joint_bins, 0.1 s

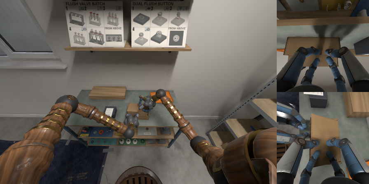R joints 56 31 -73 106 51 -86 86, 676 -121 151, 23 48 -85, 60 -76 -26, 40, tips 0 -30 179, 30 0 179, 0 30 179, -29 0 179. L joints 19 75 -135 115 1 -81 76, 610 -22 95, 78 -15 -61, -30 77 -56, 33, tips 0 25 179, 26 0 179, 2 -28 180, -21 8 178. Torso joints 448. Base. Camera 120 -12 916, 71 -9 -70, -13 -99 0

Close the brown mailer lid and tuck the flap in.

131 125 125 128 126 129 126 52 128 128 128 128 128 128 128 128 128 128 128 128 135 129 125 135 125 127 132 65 128 133 128 132 128 128 128 124 127 122 127 128 128 128 128 128
